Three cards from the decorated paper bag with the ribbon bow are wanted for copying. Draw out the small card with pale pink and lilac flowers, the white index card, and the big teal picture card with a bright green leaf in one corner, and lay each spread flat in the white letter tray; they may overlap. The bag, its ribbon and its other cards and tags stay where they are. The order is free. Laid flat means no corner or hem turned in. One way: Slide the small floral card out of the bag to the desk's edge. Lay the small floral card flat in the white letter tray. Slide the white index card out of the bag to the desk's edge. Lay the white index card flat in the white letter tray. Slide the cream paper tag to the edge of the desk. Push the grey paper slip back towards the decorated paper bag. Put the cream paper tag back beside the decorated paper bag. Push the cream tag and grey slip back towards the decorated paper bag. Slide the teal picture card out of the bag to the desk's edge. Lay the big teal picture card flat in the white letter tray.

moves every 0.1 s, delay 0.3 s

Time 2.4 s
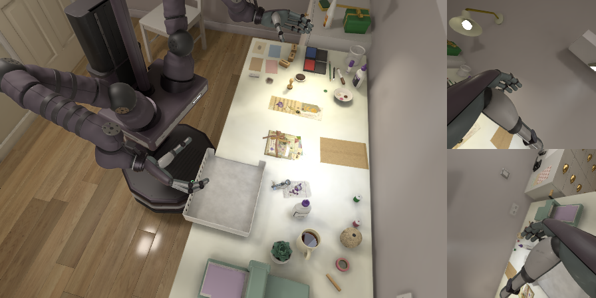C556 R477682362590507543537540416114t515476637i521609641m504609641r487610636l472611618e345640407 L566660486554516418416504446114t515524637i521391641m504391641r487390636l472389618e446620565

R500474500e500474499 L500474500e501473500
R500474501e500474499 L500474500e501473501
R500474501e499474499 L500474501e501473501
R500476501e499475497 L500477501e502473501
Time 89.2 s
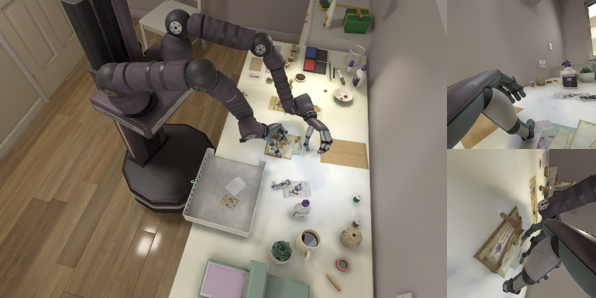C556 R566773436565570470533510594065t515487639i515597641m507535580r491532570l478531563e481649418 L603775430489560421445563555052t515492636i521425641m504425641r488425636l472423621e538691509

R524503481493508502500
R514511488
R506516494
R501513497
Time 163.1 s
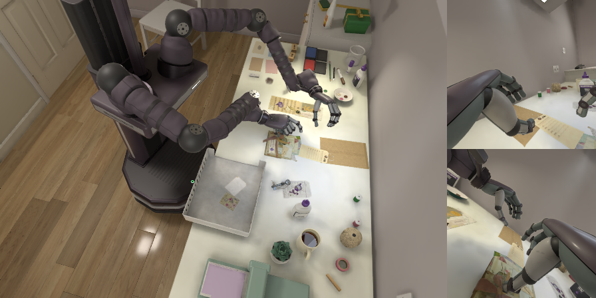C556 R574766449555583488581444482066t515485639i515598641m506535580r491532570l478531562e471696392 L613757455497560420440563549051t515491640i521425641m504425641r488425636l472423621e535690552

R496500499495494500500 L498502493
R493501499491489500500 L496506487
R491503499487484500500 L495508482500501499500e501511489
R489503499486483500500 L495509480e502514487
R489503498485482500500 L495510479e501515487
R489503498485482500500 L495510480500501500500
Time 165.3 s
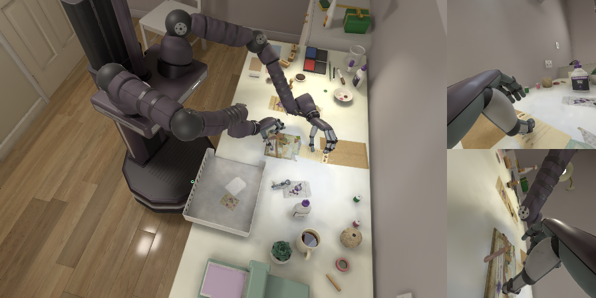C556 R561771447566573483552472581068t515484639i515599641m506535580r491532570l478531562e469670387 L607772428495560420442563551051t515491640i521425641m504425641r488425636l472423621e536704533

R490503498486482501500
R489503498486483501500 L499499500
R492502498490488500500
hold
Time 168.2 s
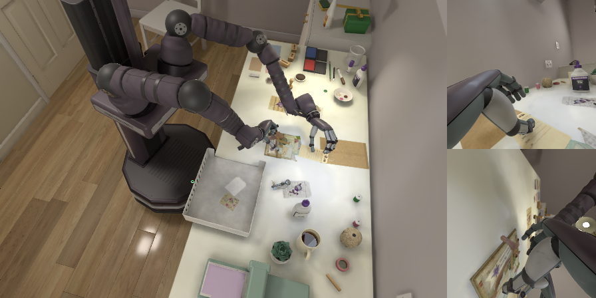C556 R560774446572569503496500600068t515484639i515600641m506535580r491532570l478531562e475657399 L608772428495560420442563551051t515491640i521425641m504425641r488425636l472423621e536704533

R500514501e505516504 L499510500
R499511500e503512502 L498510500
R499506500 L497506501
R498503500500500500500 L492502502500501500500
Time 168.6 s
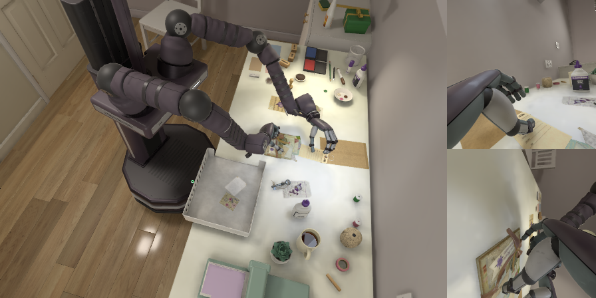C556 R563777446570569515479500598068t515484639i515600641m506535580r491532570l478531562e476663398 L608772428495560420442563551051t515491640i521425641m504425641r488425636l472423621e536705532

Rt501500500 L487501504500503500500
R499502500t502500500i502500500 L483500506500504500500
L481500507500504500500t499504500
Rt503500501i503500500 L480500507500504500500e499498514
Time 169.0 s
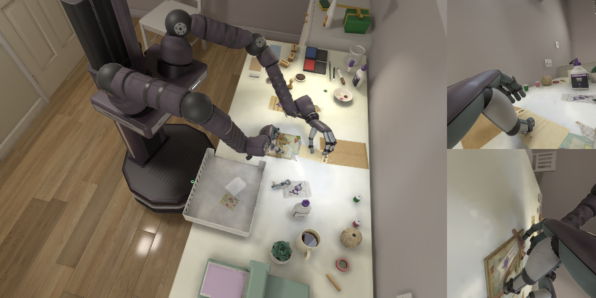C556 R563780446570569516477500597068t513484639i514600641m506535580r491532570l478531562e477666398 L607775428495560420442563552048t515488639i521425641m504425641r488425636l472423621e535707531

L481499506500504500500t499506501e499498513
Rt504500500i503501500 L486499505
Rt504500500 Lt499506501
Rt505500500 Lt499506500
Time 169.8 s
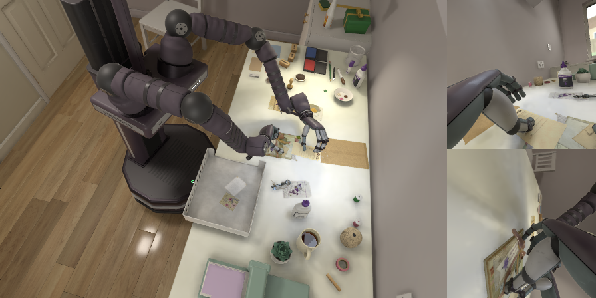C556 R563779446571569516477500597068t514484640i515600640m506535580r491532570l478531562e477666398 L598775432489560421445563555048t515488640i521425641m504425641r488425636l472423621e535704538

L506501497
Rt505500500 L511501496500499500500
L514501494t496506499
Rt505500500 L513500495t494504499
L508497496500499499500
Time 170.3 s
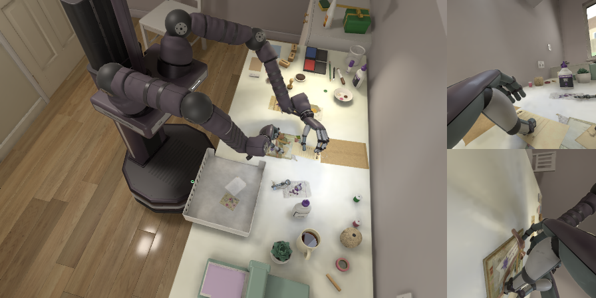C556 R563779446571569517477500597068t514484640i515599641m506535580r491532570l478531562e477666398 L599774432489560421445563555052t518492640i521425641m504425641r488425636l472423621e535704537

L501493499t493505500
Rt506499500 L495488501500500499500t494504500
L488487504500502499500t496502500
L480489506500504500500t500496499
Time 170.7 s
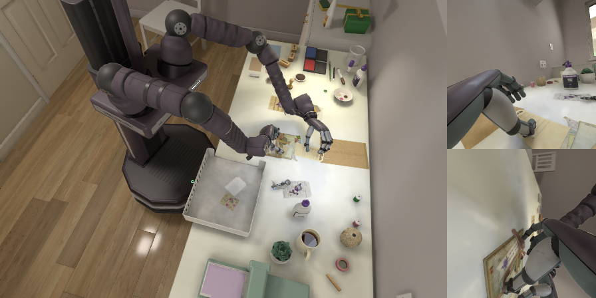C556 R563779446571569517477500597068t514484639i515600641m506535580r491532570l478531562e477666398 L603774430490560421445563555053t516493639i521425641m504425641r488425636l472423621e536705533

Ri502502499 L480493506500505500500t503495500e499492515
L485496504t503496501
hold
hold
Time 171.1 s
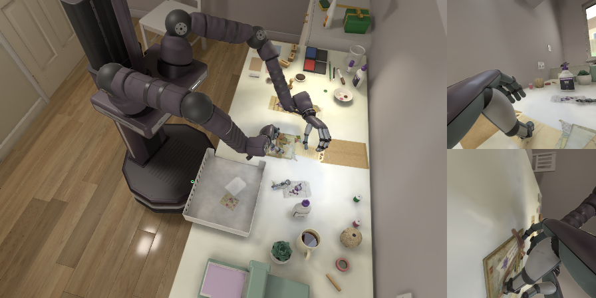C556 R563779446571569517477500597069t515484639i515599641m506535580r491532570l478531562e477666398 L599771432488560421446563556053t512493639i521425641m504425641r488425636l472423621e536702537

Rt506500500
L499499500
L498500499
Ri501502501 L492502495500501500500
L485506491500503500500
L484509490
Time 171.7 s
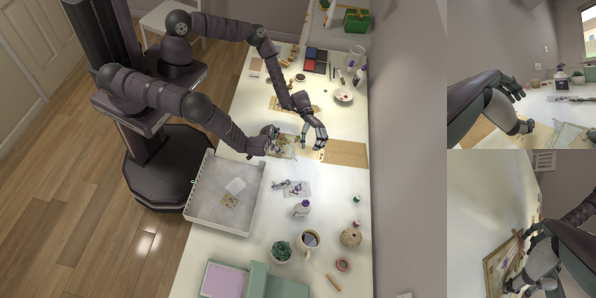C556 R563779446571569516477500597069t515484639i515600640m506535580r491532570l478531562e477666398 L597771432486560421447563557051t514491640i521425641m504425641r488425636l472423621e536701540

L488512493500503500500
L493509496
L498505498
L506502497
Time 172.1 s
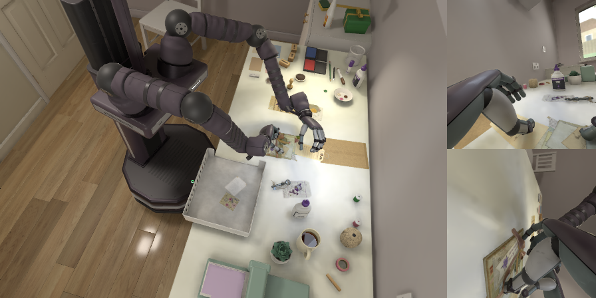C556 R563779446571569517477500597068t515484639i515600641m506535580r491532570l478531562e477666398 L593772430485560422449563558051t514491640i521425641m504425641r488425636l472423621e536702539

Rt506500501 L513501496t500502500
L513501495
hold
Ri502502500 Lt497502500
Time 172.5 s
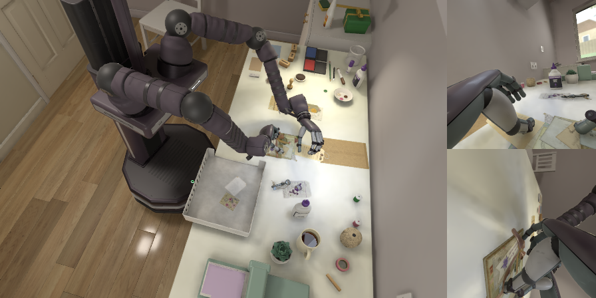C556 R563779446571569517477500597068t515484639i515600641m506535580r491532570l478531562e477666398 L592775430483560422449563559049t516489640i521425641m504425641r488425636l472423621e536703537

Rt502502501i501497500 L500500500t496503500
Rt501508502i501491501m501500497r500501497l500501498 L496500501
Rt501514503i501485501m501500496r500500496l500501497 L492500503t495503500
Rt501515503i501485501m500500496r500500496 L489500504
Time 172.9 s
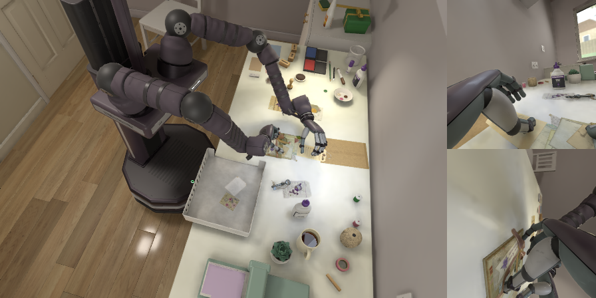C556 R563779446571569516477500597068t515485640i515600641m506535580r491532570l478531562e477665398 L596775428483560422449563559049t518489640i521425641m504425641r488425636l472423621e536704532

Rt502511501m500500496r500501496l500501497 L487500504t496505500
Rt503505500i501494500m500500496r500501496l500501497
Rt503501499i501497499m500500496r500501497l500501497 L493500502t499507500
Rt503500499m500500496r500501497l500501497 Lt501508500
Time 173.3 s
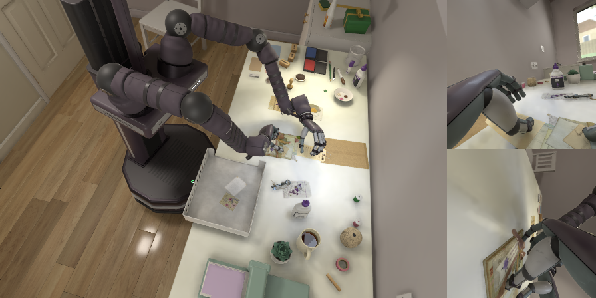C556 R562779446571569516477500597058t512491642i514593641m507535576r491532566l478532560e477666398 L594775429483560422449563559048t514488639i521425641m504425641r488425636l472423621e536703534

Rt503499499i501498500m500501497 Lt502509500
Ri501497500m500501500r500501500 Lt501509501
Rm500500503r500500502l500499502 Lt501508501
Rm500499504r500499503l500499503 Lt501508500
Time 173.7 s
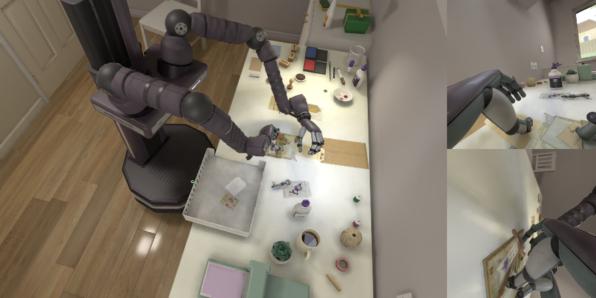C556 R563780446570569517477500597056t511494641i514593640m507536571r491534562l477534556e477666398 L592775430483560422450563559047t513488639i521425641m504425641r488425636l472423621e536703537

Rm500499503r500499503l500499503
R499494498t503498500i501500500m500500503r500499503l500499502 Lt500506499
R498487498t503494500i501504500m500500504r500499504l500499503 Lt500506500
R497485497500502500500t503491500i501508501m500500506r500499505l500499504 Lt500505500
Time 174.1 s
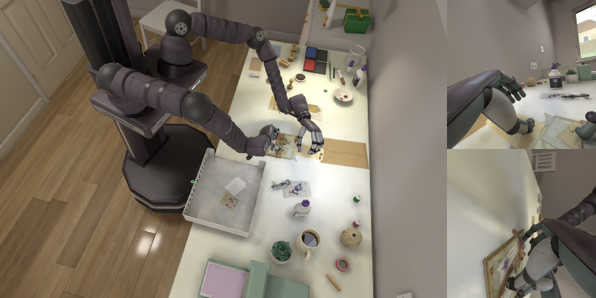C556 R563780446570569517477500597056t512493640i514593640m507536572r491534563l478533557e477666398 L592774430483560422450563559050t515490640i521425641m504425641r488425636l472423621e536702537

R496488496500504500500t501492499i500507500 Lt499504499
R495495495500504500500i500504500l500500502
R495502494500504500500t500498500r500500501 Lt498504499
R496508496 Lt498505500
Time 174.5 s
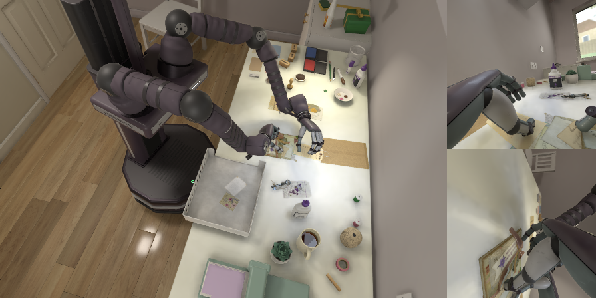C556 R562777446570569516478500597065t514487640i515597641m507535577r491532568l478532561e476663398 L592775430483560422450563559051t516491639i521425641m504425641r488425636l472423621e536702537

R497513498
R498511499 Lt498506500
L499500500
R499502500 L503501498t498506500e498506496
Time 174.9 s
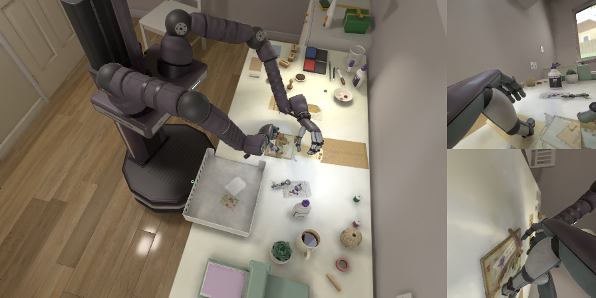C556 R561777444571569513482500598072t515482640i515601641m507535580r491532570l478532563e475663396 L592775430483560422449563559050t516491638i521425641m504425641r488425636l472423621e536702537

L509501497500499500500t498507500
Rt502500500i501501500 L514501496500498500500t497507500
Ri502501500 L516501495t494507500
Rt503501500 L512502496t493508500
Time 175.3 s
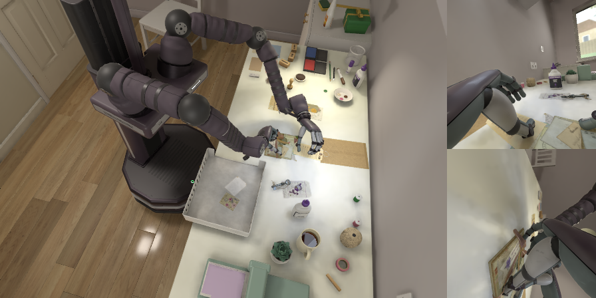C556 R561779444571569513482500598071t514482640i514601640m507535580r491532570l478532563e475665396 L592774429483560422449563559052t516492638i521425641m504425641r488425636l472423621e536703537

L507502498500499499500t492504499
Rt503501500 Lt491507499
Lt491503499
Rt504501500 Lt490504499
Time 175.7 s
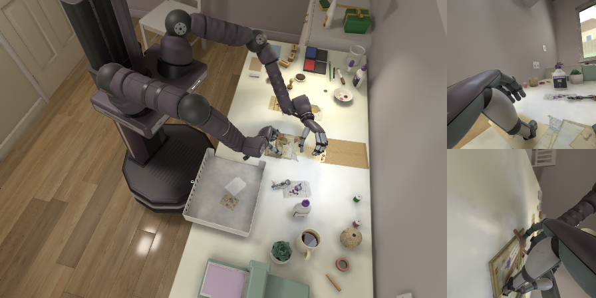C556 R561780444571569513482500598072t514482639i514602640m507535580r491532570l478532563e475665396 L597774428484560421448563558056t518496638i521425641m504425641r488425636l472423621e536704533

hold
Ri502500501 Lt490504499
Rt504501501 Lt490504499
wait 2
Lt491505499
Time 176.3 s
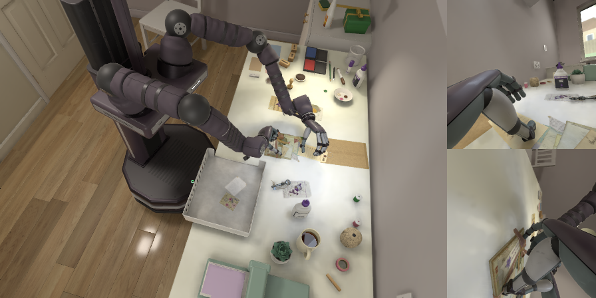C556 R561779443571569513482500598072t515482639i515602641m507535580r491532570l478532563e475665396 L597774428484560422448562558055t516495637i521425641m504425641r488425636l472423621e536704532

Ri502500500
hold
hold
hold
hold
hold
Ri501500500 Lt493506500
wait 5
Ri501500500
hold
hold
Lt494506499
L498503501
L495503502
L492502503t494506500
Rt503502501 L489502503
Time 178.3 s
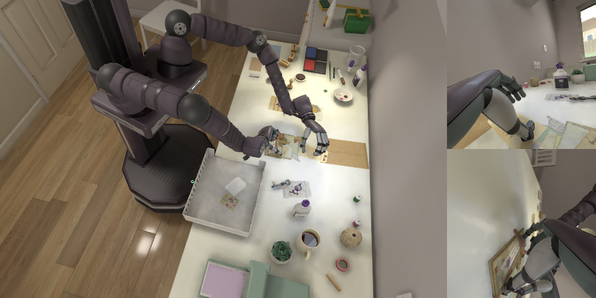C556 R561779444571569513482500598072t515482639i515602641m507535580r491532570l478532563e475665396 L598774428484560422448562558054t514494637i521425641m504425641r488425636l472423621e536704532

L488502503500501499500
Rt504502501 L488503503t498508500
L489503503t500508500
L489503503500501500500
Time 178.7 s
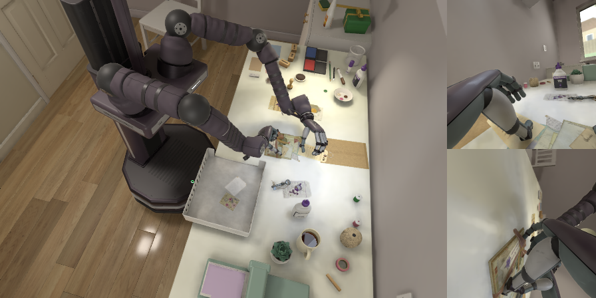C556 R561779444571569513482500598071t515482640i515602641m507535580r491532570l478532563e475665396 L596774428485560421448563558052t511492637i521425641m504425641r488425636l472423621e536704534

L490503503500501500500t501509500
L491503502t501513500
Lt502513500
Lt503510500
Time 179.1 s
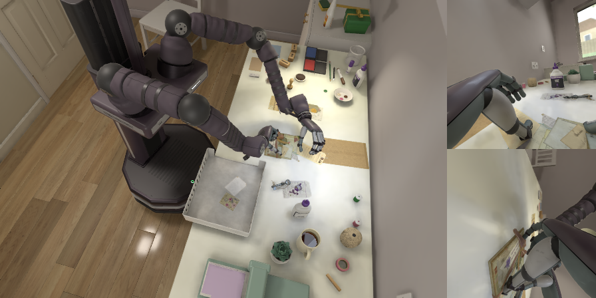C556 R561779444571569513482500598071t515482640i515602641m507535580r491532570l478532563e475665396 L593774429484560422449563559052t511492637i521425641m504425641r488425636l472423621e536703537

Ri501499500 Lt503508500
L497503500
hold
Lt500511500
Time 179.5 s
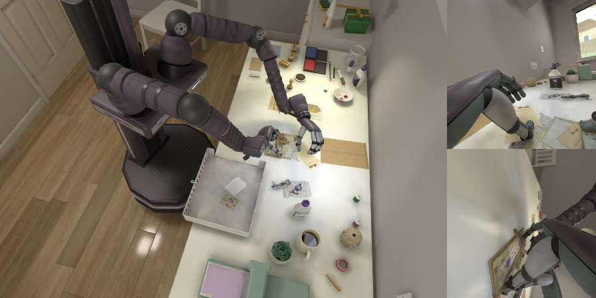C556 R561779444571569513482500598071t515483640i515602640m507535580r491532570l478532563e475665396 L592774430484560422450563559053t514493637i521425641m504425641r488425636l472423621e536702538

Rt503501500
Lt500511500
Lt501507500
hold
Ri501499501
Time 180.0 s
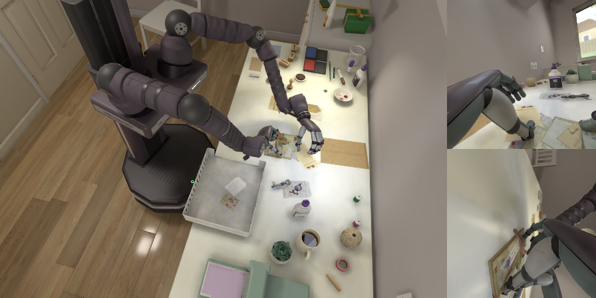C556 R561779444571569513482500598071t515482640i515602640m507535580r491532570l478532563e475665396 L592774430484560422450563559054t515494637i521425641m504425641r488425636l472423621e536702538

hold
Lt500508499
Lt499507499
hold
Ri501498500 Lt499507500
hold
Rt504501500
Rt504502501 Lt499507500
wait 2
Rt504503501
hold
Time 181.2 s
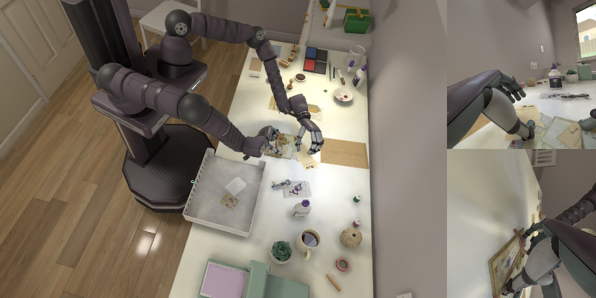C556 R561779444571569513482500598072t515482639i515602640m507535580r491532570l478532563e475665396 L592774430484560422449563559054t515494637i521425641m504425641r488425636l472423621e536702538

Lt498507500
hold
Ri501498501
Rt504503501 L497501500
L497500500
L499497499
L503493498500499500500
Rt504503501 L510491497500497500500
L519493495500495500500e500505492
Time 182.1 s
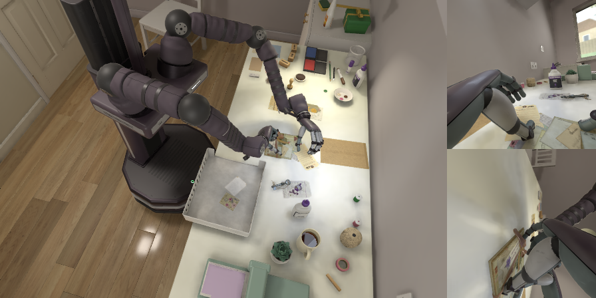C556 R561779444571569513482500598071t515482640i515602641m507535580r491532570l478532563e475665396 L592774430484560422449563559054t514494637i521425641m504425641r488425636l472423621e536702538

L526496492500494500500t501495502
L530499490500493500500t501492502
L526502491500494500500t501492502
L518507495500495499500
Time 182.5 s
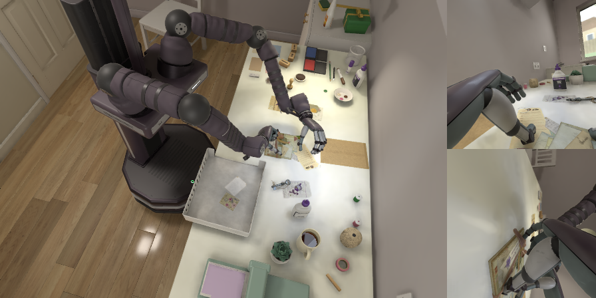C556 R561779444571569513482500598071t515482640i515602641m507535580r491532570l478532563e475665396 L596772428486560421447563557060t514500637i521425641m504425641r488425636l472423621e536702537

Rt505504501 L508509497t500498500
hold
Ri501497500 L498502501500499500500
L494501506500498500500
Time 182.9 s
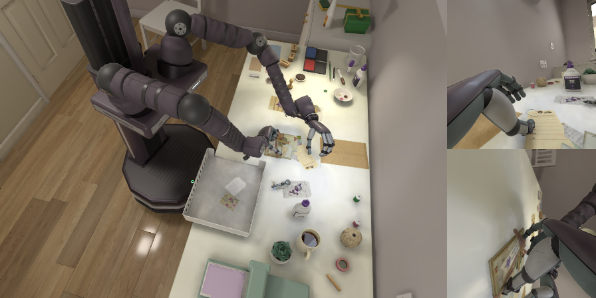C556 R561779444571569513482500598071t515483640i515602641m507535580r491532570l478532563e475665396 L604774426491560421444563554051t515491640i521425641m504425641r488425636l472423621e536705530

Rt504504502 L490500510
L487500512500498500500t499502501
L486500513500498500500t500503501
L485499513500498500500t500504501e495501527
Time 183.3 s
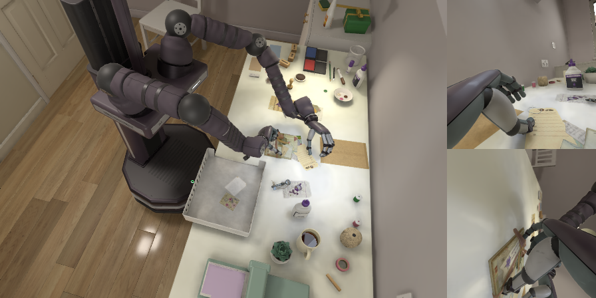C556 R561779444571569513482500598071t515483639i515602640m507535580r491532570l478532563e475665396 L604775426492560420443563553048t515489639i521425641m504425641r488425636l472423621e536706530

L487499511t500505500
Lt499506500
Rt504504501 Lt499506500
Lt499506500
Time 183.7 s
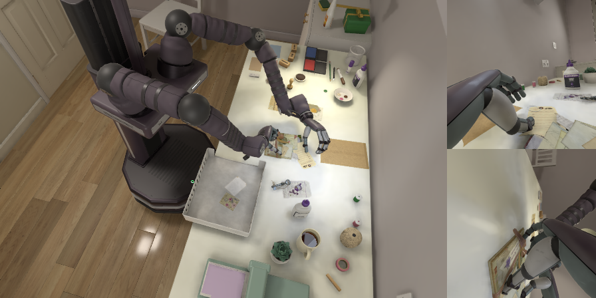C556 R561779444571569513482500598070t515483640i515601640m507535580r491532570l478532563e475665396 L600775431494560420442563551047t516488640i521425641m504425641r488425636l472423621e535705539

Rt504503500i501498501 Lt499506500
hold
Lt498506500
L499499500
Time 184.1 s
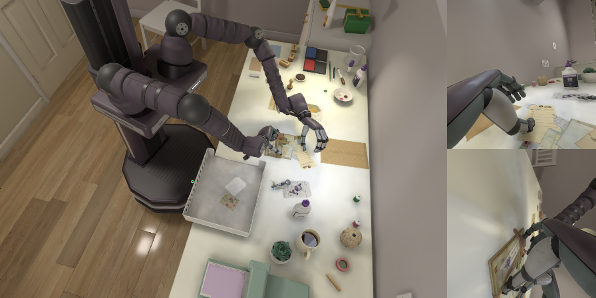C556 R561779444571569513482500598071t515483640i515602640m507535580r491532570l478532563e475665396 L599775432495560420442563551049t516489640i521425641m504425641r488425636l472423621e534706542

L498497500t498506500
L498493502500501500500
Rt504502501 L497490505500502500500
L496492511500506499500
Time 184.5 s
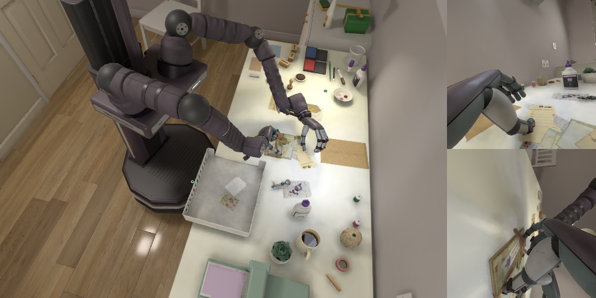C556 R561779443571569513482500598070t515483639i515602641m507535580r491532570l478532563e475665396 L599774432494560420442563551050t515490640i521425641m504425641r488425636l472423621e534706542

Ri501497501 L494497515500510499500t500498500
L494505513500509500500t501496500
L496509508t501496500
Ri501498500 L497508503
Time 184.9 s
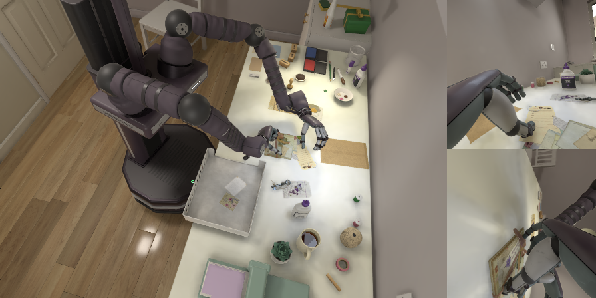C556 R561779444571569513482500598071t515483639i515601641m507535580r491532570l478532563e475665396 L598772434492560421444563553055t514495640i521425641m504425641r488425636l472423621e535703543

hold
Rt504504502
hold
L496501500t498503500
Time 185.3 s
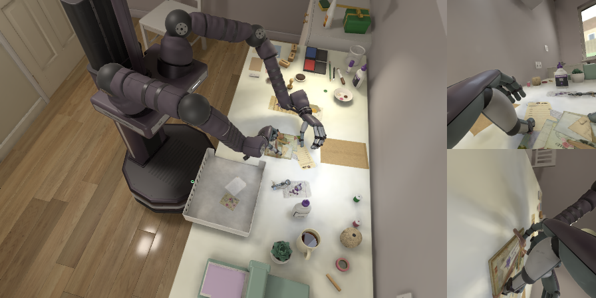C556 R561779444571569513482500598071t515482639i515601641m507535580r491532570l478532563e475665396 L597774437487560421447563557050t516490640i521425641m504425641r488425636l472423621e535702541

Rt503504501 L494500500
Rt503503501 L492500501t498504500
L491500501t499506500
Ri500499500 L490500502
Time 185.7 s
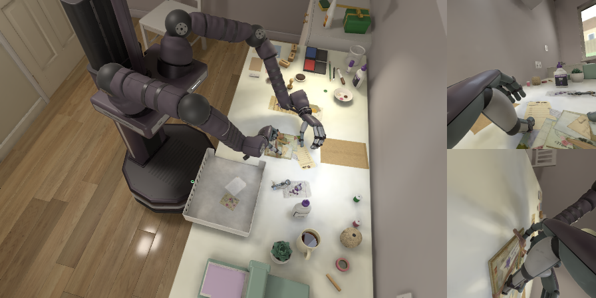C556 R561779444571569513482500598070t515483640i515601641m507535580r491532570l478532563e475665396 L596775437486560421447563557047t516488639i521425641m504425641r488425636l472423621e535703541

Rt503503500 L490501502t501508501
Ri501499500 Lt501508501
L495501501t501509501
Rt504502501 Lt501509500
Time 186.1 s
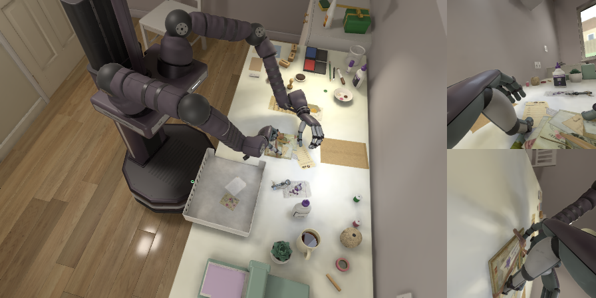C556 R561779444571569513482500598070t515483640i515601640m507535580r491532570l478532563e475665396 L594775438487560421447563557047t514487639i521425641m504425641r488425636l472423621e535702543

L497501500t502510500
Lt502510500
Ri501498501
hold
